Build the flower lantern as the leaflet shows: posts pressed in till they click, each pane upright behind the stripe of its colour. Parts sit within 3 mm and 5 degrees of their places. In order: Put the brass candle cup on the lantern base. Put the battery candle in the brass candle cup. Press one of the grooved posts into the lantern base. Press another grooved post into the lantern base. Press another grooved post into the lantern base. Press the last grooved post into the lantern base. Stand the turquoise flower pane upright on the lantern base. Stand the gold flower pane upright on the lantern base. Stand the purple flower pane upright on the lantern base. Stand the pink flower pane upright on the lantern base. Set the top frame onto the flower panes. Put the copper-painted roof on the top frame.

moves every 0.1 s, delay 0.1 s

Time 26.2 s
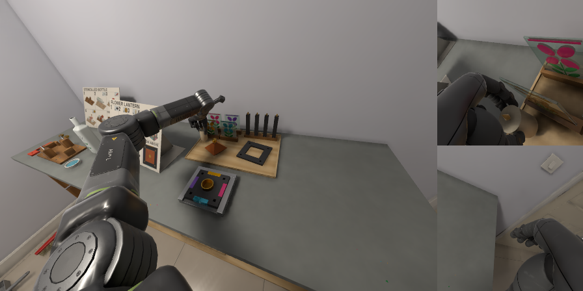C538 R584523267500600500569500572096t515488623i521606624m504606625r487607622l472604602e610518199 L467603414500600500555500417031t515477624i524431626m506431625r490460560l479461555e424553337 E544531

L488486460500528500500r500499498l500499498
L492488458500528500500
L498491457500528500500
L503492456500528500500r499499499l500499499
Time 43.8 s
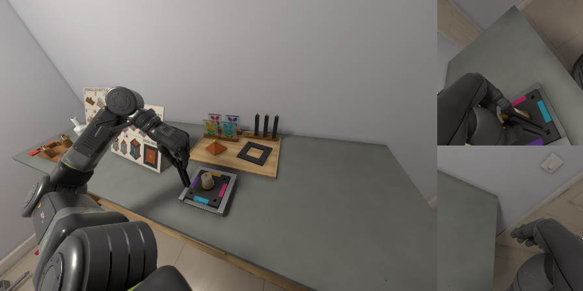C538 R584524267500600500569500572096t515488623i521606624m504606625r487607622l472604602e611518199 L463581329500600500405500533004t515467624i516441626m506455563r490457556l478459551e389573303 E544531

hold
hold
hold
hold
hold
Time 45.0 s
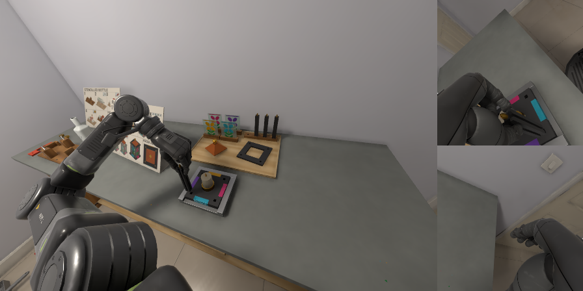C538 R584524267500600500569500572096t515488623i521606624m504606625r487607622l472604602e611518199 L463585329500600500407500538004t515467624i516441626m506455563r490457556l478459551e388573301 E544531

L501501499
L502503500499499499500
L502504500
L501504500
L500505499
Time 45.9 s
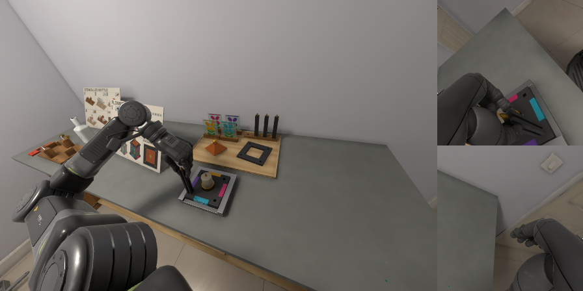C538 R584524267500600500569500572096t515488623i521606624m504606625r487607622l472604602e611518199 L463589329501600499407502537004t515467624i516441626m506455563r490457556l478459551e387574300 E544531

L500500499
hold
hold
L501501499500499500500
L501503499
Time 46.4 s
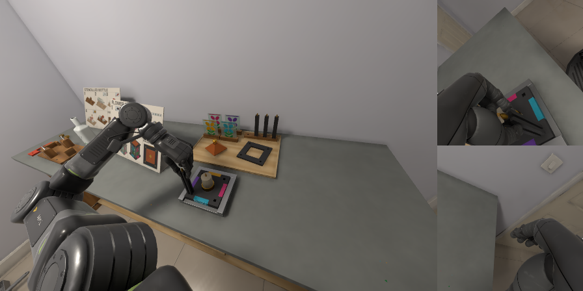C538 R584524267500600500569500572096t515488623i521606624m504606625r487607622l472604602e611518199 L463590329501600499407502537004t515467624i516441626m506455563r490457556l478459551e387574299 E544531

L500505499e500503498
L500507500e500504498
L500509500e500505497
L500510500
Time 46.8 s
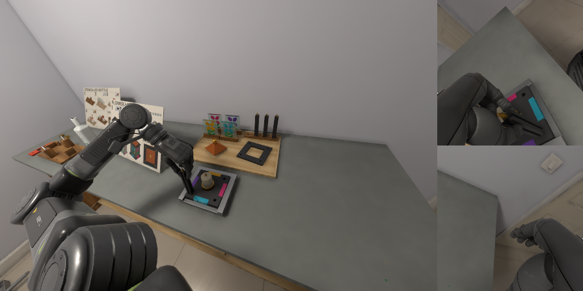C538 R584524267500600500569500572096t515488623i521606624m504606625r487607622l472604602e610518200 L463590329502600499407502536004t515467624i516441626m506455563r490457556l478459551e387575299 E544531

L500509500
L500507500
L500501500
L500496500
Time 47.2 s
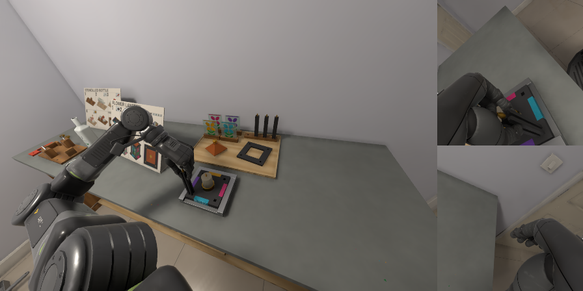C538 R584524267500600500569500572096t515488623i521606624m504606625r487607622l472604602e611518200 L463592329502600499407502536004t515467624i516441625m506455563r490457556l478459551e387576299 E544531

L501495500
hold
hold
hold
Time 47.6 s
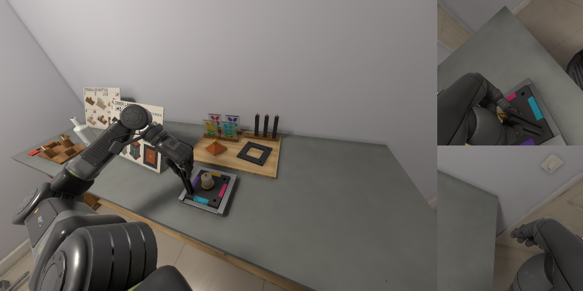C538 R584524267500600500569500572096t515488623i521606624m504606625r487607622l472604602e611518199 L463591329501600498407502536004t515468624i516441625m506455563r490457556l478459551e387575298 E544531

hold
L501499499
hold
L500498499
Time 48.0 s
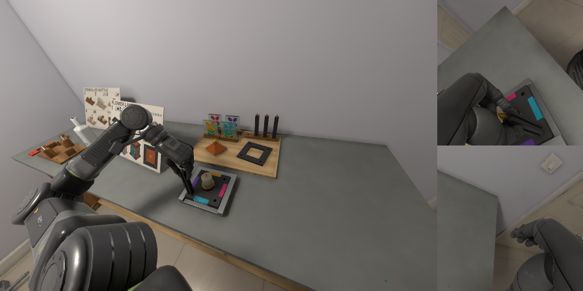C538 R584524267500600500569500572096t515488623i521606624m504606625r487607622l472604602e611518199 L463591329501600499407502536004t515468624i516441625m506455563r490457556l478459551e387575299 E544531

hold
L501499499
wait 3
Lt501486495i502514495
L501497499t500496499i500504499
L501496499t500501500i500499500
Lt500501500i500499500
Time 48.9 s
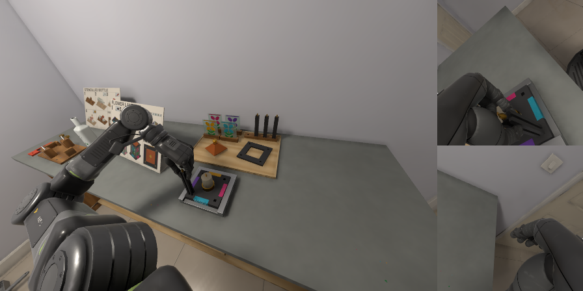C538 R584524267500600500569500572096t515488623i521606624m504606625r487607622l472604602e611518199 L463591329501600499407502536005t515469624i516441626m506455563r490457556l478459551e387575299 E544531

Lt500501500i500498500
Lt500501500i499498500
Lt500505500i499493500m500500502r500501502l500501501
Lt500510500i499490500m500501505r500502503l500501503
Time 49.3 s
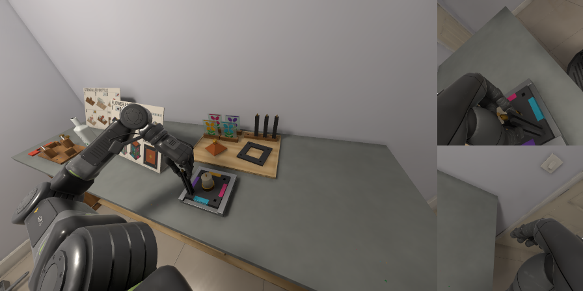C538 R584524267500600500569500572096t515488623i521606624m504606625r487607622l472604602e611518199 L463590329501600499407502536009t515471625i516439626m506455563r490457556l478459551e387575299 E544531

Lt500507500m500503506r500502506l501502506
Lt500503500i500495500m500501506
Lm500499504r500500504l500500502
Lt500499500m500499504r500500502l500500502
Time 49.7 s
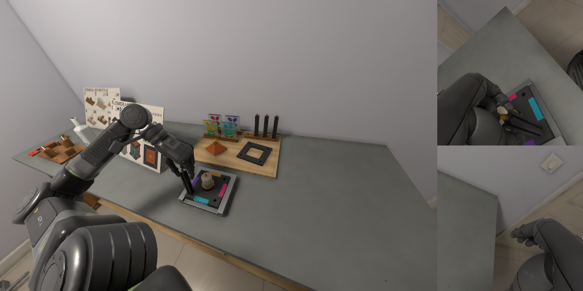C538 R584524267500600500569500572096t515488623i521606624m504606625r487607622l472604602e611518199 L463590329501600499407502536020t515479625i515430626m507457568r490459561l478460555e387575299 E544531

Lr500500502
Lr500500502l501501503
L500498499m500500502l500500502
L500497499r500501501
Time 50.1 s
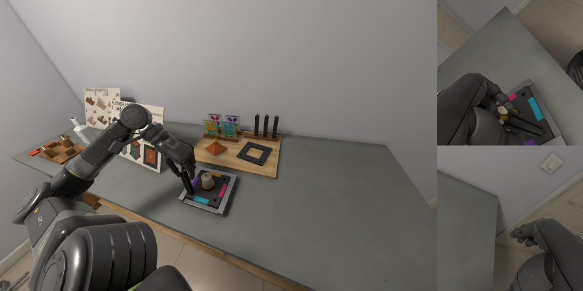C538 R584524267500600500569500572096t515488623i521606624m504606625r487607622l472604602e611518199 L463590329501600499407502536020t515478625i515428626m507457573r490459565l479461559e387575299 E544531

L500494500r500501501l500500501
L501487500
L501479499500499500500
L501470499500498500500
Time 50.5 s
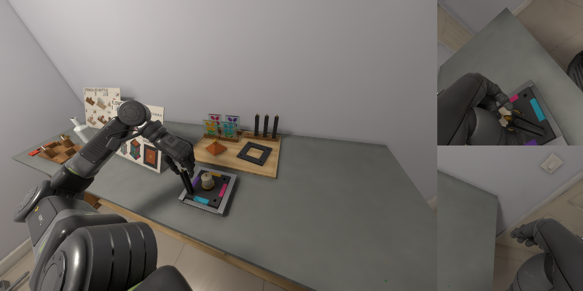C538 R584524267500600500569500572096t515488623i521606624m504606625r487607622l472604602e611518199 L463587329501600499407502536020t515478625i515428626m507457574r490460566l478461560e388574300 E544531

L504464503500495501500
L515462515500488501500
L526464527500481500500
L535473538500478500500
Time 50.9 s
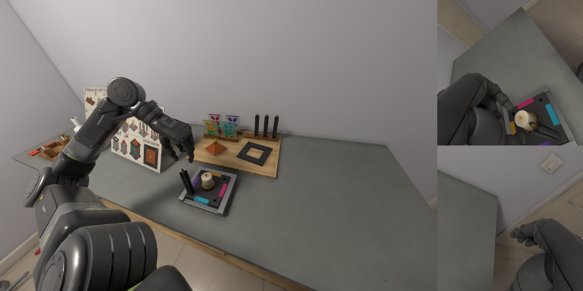C538 R584524267500600500569500572096t515488623i521606624m504606625r487607622l472604602e611518199 L467573333501600499403501524020t515478625i515428626m507457574r490460566l478461560e390569307 E544531

L540483544500477500500
L543492547501476500500
L544497548501476500500
L544500548501476500500
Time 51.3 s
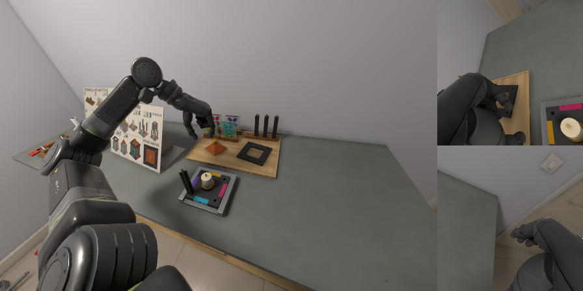C538 R584524267500600500569500572096t515488623i521606624m504606625r487607622l472604602e611518199 L483566352501600498400501491020t515478625i515428626m507457574r490460566l478461560e399557319 E544531

L544502548501476500500e532478524
L544504548501476500500e534477522
L543505547502476500500e537476521
L541507546502476501500
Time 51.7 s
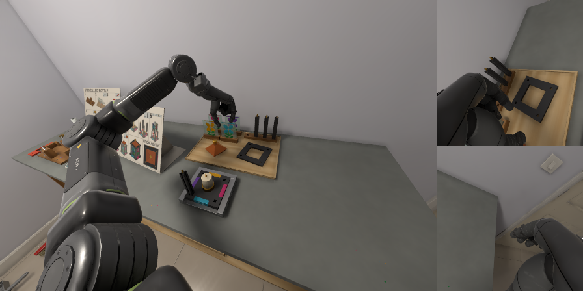C538 R584524267500600500569500572096t515488623i521606624m504606625r487607622l472604602e611518199 L502568372501600498409500458020t515478625i515428626m507457574r490460566l478461560e413548330 E544531

L541506546502476501500
L540507545502477500500
L539507544502478500500
L538507543501478500500e555489512
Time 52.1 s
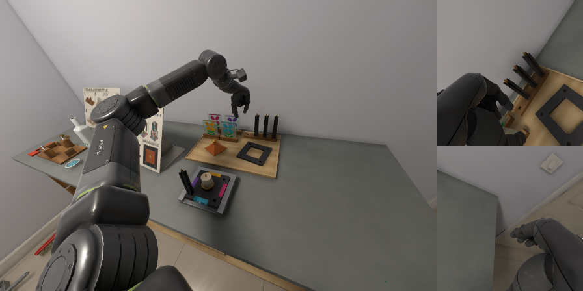C538 R584524267500600500569500572096t515488623i521606624m504606625r487607622l472604602e610518199 L519571391500600499428500431020t515478625i515428626m507457574r490460566l478461560e431540338 E544531

L537508541501479500500e557490508
L535509539502480500500
L531510536502482501500
L522512526502486501500
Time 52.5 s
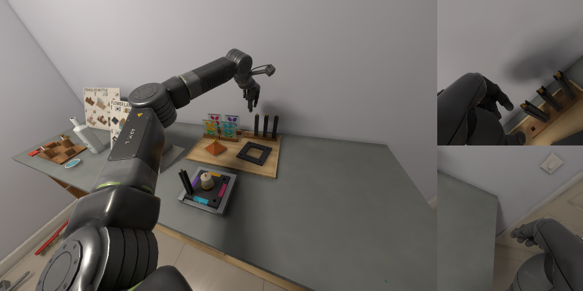C538 R584524267500600500569500572096t515488623i521606624m504606625r487607622l472604602e610518199 L534574408500600499451499413020t515478625i515428626m507457574r490460566l478461560e454536342 E544531

L513512516502490500500
L505507507501494500500
hold
hold
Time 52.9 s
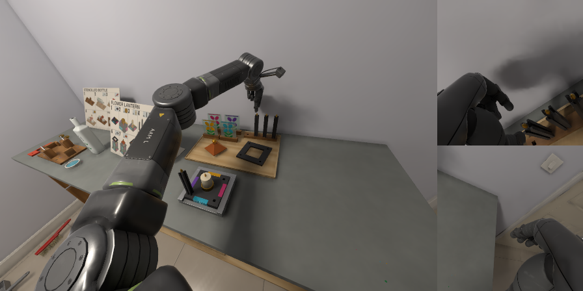C538 R584524267500600500569500572096t515488623i521606624m504606625r487607622l472604602e610518199 L539578414500600500462500407020t515478625i515428626m507457574r490460566l478461560e468538341 E544531

hold
hold
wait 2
L499499498
hold
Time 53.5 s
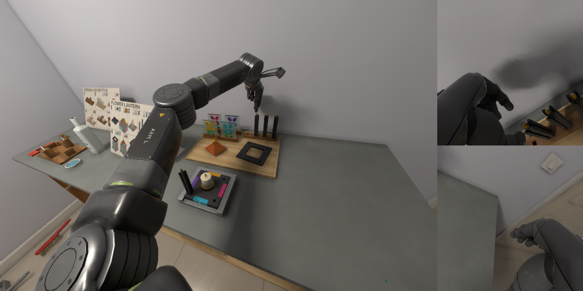C538 R584524267500600500569500572096t515488623i521606624m504606625r487607622l472604602e610518199 L539578415500600500462500407020t515478625i515428626m507457574r490460566l478461560e469538341 E544531

hold
L499499499
L499506498
L499514497
L500522497
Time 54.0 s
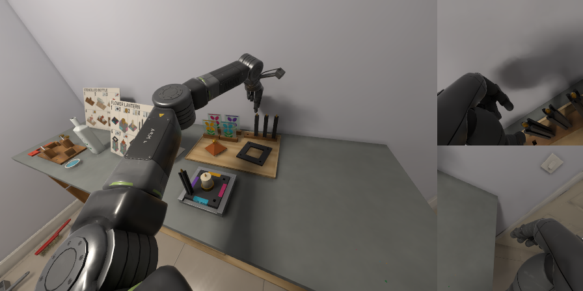C538 R584524267500600500569500572096t515488623i521606624m504606625r487607622l472604602e610518199 L538579415500600500462500407020t515478625i515428626m507457574r490460566l478461560e468538342 E544531

L500526498e498508502
L500525498
L499518499
L500509499
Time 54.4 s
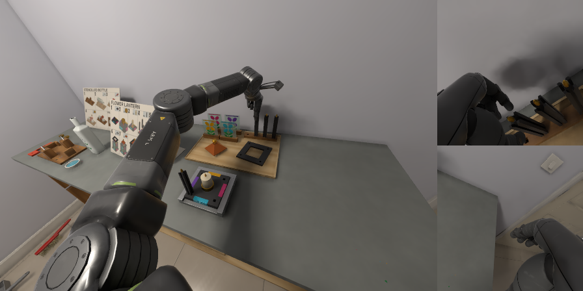C538 R584524267500600500569500572096t515488623i521606624m504606625r487607622l472604602e610518199 L538590414500600500462500407020t515478625i515428626m507457574r490460566l478461560e466542343 E544531

hold
L500499498
hold
hold
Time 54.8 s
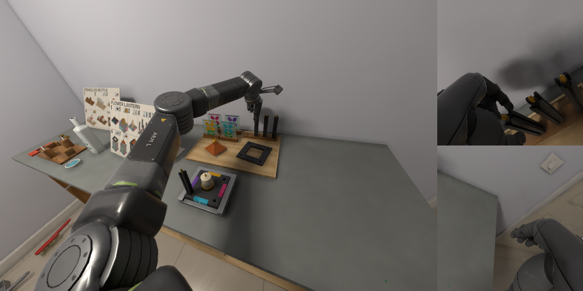C538 R584524267500600500569500572096t515488623i521606624m504606625r487607622l472604602e610518199 L539593414500600500462500407020t515478625i515428626m507457574r490460566l478461560e466543343 E544531

L499498499t500494500i500507500
hold
Lt500494500i500507500
Lt500495500i501507500
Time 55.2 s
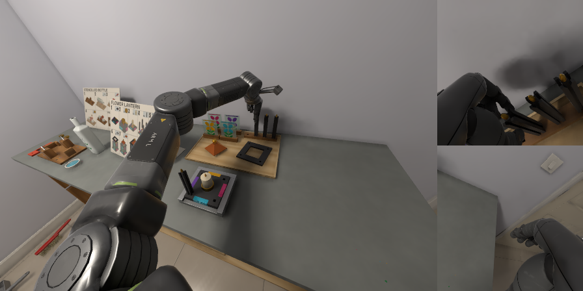C538 R584524267500600500569500572096t515488623i521606624m504606625r487607622l472604602e610518199 L538593414500600500462500407012t515473625i515434626m507457574r490460566l478461560e466543343 E544531

Lt500495500i501507500
Lt500495500i501507500
Lt500499499i500503499
Lt500492498i501509497m500500499r500500499l501500499
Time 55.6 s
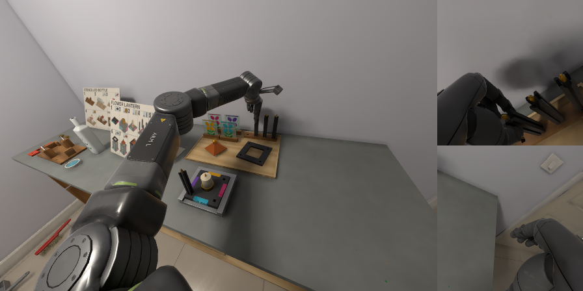C538 R584524267500600500569500572096t515488623i521606624m504606625r487607622l472604602e610518199 L538593414500600500462500407006t515469625i516440627m507457574r490460566l478461560e466543343 E544531

Lt501484495i502516494m500500497r500500497l501500497
Lt502478493i504520492
Lm500500497r500500497l501500497
Li503520492m500500497r500500497l501500497
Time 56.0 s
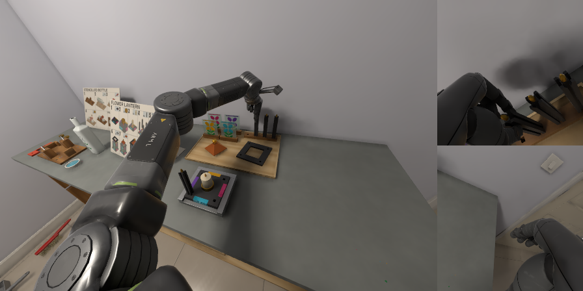C538 R584524267500600500569500572096t515488623i521606624m504606625r487607622l472604602e610518199 L538593414500600500462500407004t515468624i517441626m507456572r490460563l479461557e466543343 E544531

L500492499m500500497
L500483499m500500497r500500497l500500498
L500474497t504479493m500500497r500500497l500500498
L498470494500502500500
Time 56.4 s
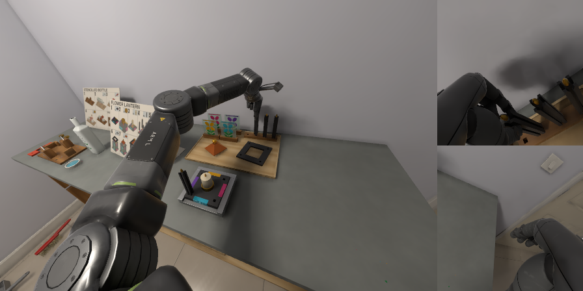C538 R584524267500600500569500572096t515488623i521606624m504606625r487607622l472604602e610518199 L538589414500600500462500407004t514468624i516441625m507456568r490460560l479461554e466542343 E544531

L494472482500508500500m500500497r500499498l500499498
L486479465500515500500
L477487451500521500500m500500497e442496498
L471491443500525500500t502479492m500499498r499499499l500499499e437502493
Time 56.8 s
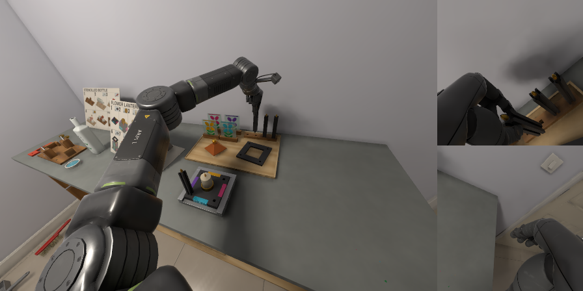C538 R584524267500600500569500572096t515488623i521606624m504606625r487607622l472604602e610518199 L534579405500600500449500414004t515468625i516441626m507456565r491459558l479460552e458538342 E544531

L468494439500527500500e438508490
L467496439499528500500e443512487
L466496439499528500500r500499499l500499499e449513485
L465497440499528501500
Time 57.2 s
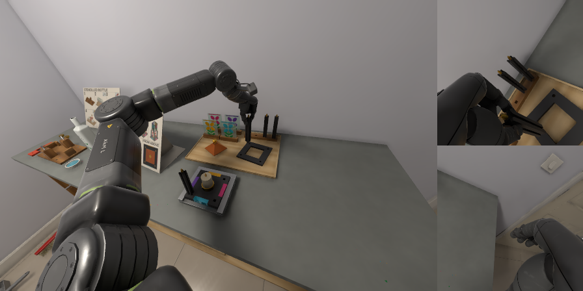C538 R584524267500600500569500572096t515488623i521606624m504606625r487607622l472604602e610518199 L523577384500600501424501435004t515467624i516441626m507455563r490459557l478459551e432541338 E544531

L464497439499528501500
L465498440499528500500
L465498440498528500500
L466499441498527501500
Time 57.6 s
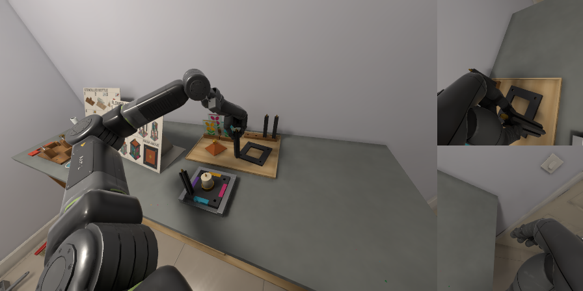C538 R584524267500600500569500572096t515488623i521606624m504606625r487607622l472604602e610518199 L509577360500600502405501469004t515467624i516441626m507455563r490458556l478458551e414548331 E544531

L467500443499526501500
L468502445499526500500
L469505448499525500500
L471509451499523501500e480518478
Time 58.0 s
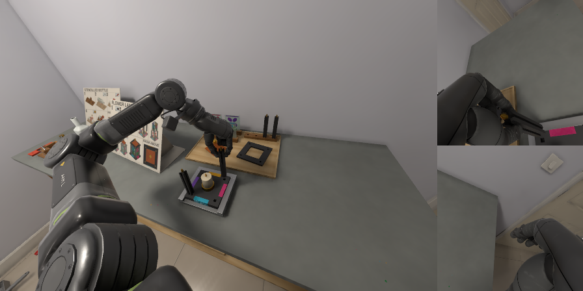C538 R584524267500600500569500572096t515488623i521606624m504606625r487607622l472604602e611518199 L494578334501600501401500511004t515467624i516441626m507455563r490458556l478458551e401556322 E544531

L476513460499520501500e485516481
L485517473499516501500e490514486
L493514486499510500500
L498507494
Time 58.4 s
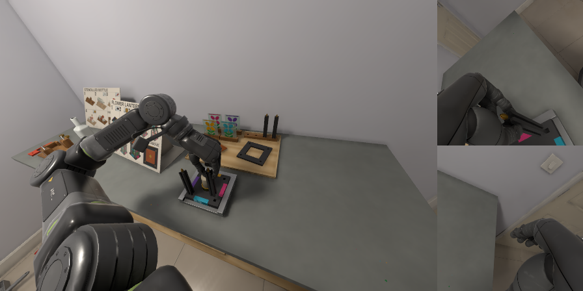C538 R584524267500600500569500572096t515488623i521606624m504606625r487607622l472604602e611518199 L485584320500600501406500535004t515467624i516441626m507455563r490458556l478458551e395562314 E544531

L500501498499501501500
hold
hold
hold
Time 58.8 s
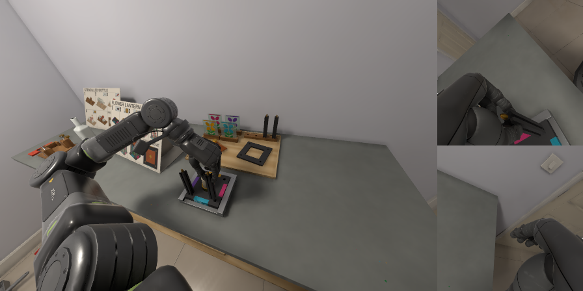C538 R584524267500600500569500572096t515488623i521606624m504606625r487607622l472604602e611518199 L485585320500600500407500537004t515467624i516441626m507455563r490458556l478458551e394563313 E544531

hold
L501500499499500500500
L501502500499499499500
L501504500499499499500
L501504500499499499500
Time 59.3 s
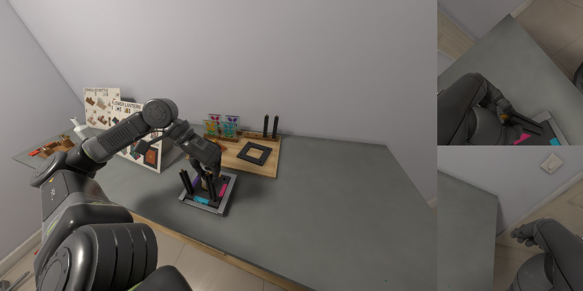C538 R584524267500600500569500572096t515488623i521606624m504606625r487607622l472604602e611518199 L485586320500600499407500537004t515467624i516441626m507455563r490458556l478458551e394563313 E544531

L501504499
L501504499
L501504499
L501504499
